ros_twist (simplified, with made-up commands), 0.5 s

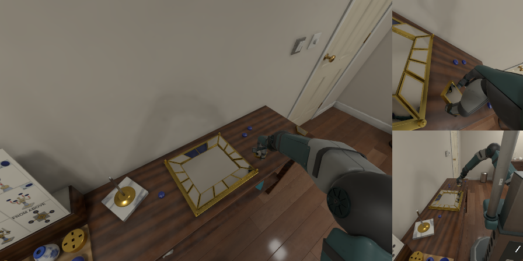R 502 462 875, 3 -9 -100, 61 79 -5, 27, tips 15 17 124, 15 73 125, 7 45 62. Base. Head 57 46. Camera -17 241 1514, 38 59 -72, 84 -54 0

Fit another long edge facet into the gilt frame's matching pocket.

twist: {linear: {x: 0.000, y: 0.000, z: 0.000}, angular: {x: 0.00, y: 0.00, z: 0.00}}
gripper: {position: 0.012}
thumb: {thumb_x: 0.000, thumb_y: 0.000, thumb_z: 0.000}
index: {index_x: 0.000, index_y: 0.000, index_z: 0.000}
middle: {middle_x: 0.000, middle_y: 0.000, middle_z: 0.000}
cmd_vel: {linear: {x: -0.086, y: 0.000}, angular: {z: 0.010}}
head: {pan: 0.00, tilt: 0.00}
